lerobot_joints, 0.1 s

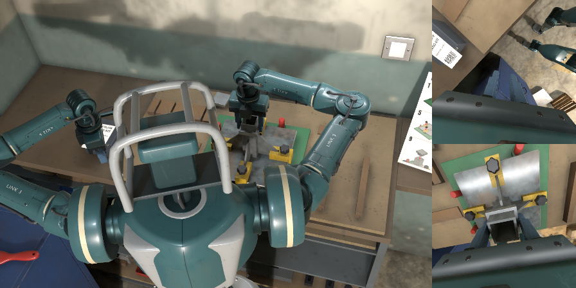R joints 95 41 -91 100 -86 92 79, 465 -169 178, -1 0 -100, -34 -94 0, 57. L joints 114 66 -102 123 -77 93 -20, 367 268 221, 0 0 -100, -97 -24 0, 24. Torso joints 482. Base. Camera -547 -120 1280, 65 4 -76, -4 -99 -9
{"right_j1.pos": 94.8, "right_j2.pos": 41.0, "right_j3.pos": -91.2, "right_j4.pos": 100.4, "right_j5.pos": -85.8, "right_j6.pos": 91.6, "right_j7.pos": 79.4, "right_grip.pos": 52, "left_j1.pos": 113.5, "left_j2.pos": 66.1, "left_j3.pos": -102.5, "left_j4.pos": 122.7, "left_j5.pos": -77.0, "left_j6.pos": 92.7, "left_j7.pos": -20.1, "left_grip.pos": 22, "t1.pos": 482.3, "forward.pos": 0.0, "left.pos": 0.0, "turn_left.pos": 0.0}

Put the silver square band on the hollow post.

{"right_j1.pos": 94.3, "right_j2.pos": 41.0, "right_j3.pos": -91.4, "right_j4.pos": 100.6, "right_j5.pos": -86.3, "right_j6.pos": 91.1, "right_j7.pos": 79.4, "right_grip.pos": 43, "left_j1.pos": 113.5, "left_j2.pos": 66.2, "left_j3.pos": -102.5, "left_j4.pos": 122.7, "left_j5.pos": -77.0, "left_j6.pos": 92.7, "left_j7.pos": -20.1, "left_grip.pos": 22, "t1.pos": 482.4, "forward.pos": 0.0, "left.pos": 0.0, "turn_left.pos": 0.0}
